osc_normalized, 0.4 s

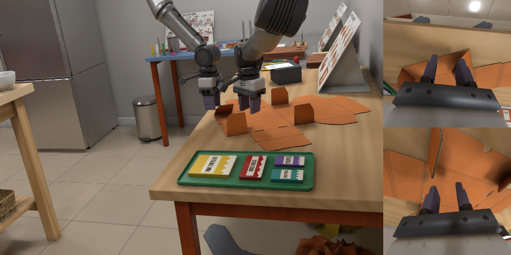R -88 -36 70, 0 6 -100, -29 95 6, 36. L -159 107 60, -4 -6 -100, 71 70 -7, 40. Base. Camera -660 -1096 469, 30 89 -35, 92 -36 -12

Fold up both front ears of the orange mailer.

[0.343, -0.029, -0.027, -0.044, -0.027, 0.846, -0.78, -0.177, -0.039, -0.031, 0.025, -0.028, -0.835, 0.05, 0.000, 0.000, 0.000]
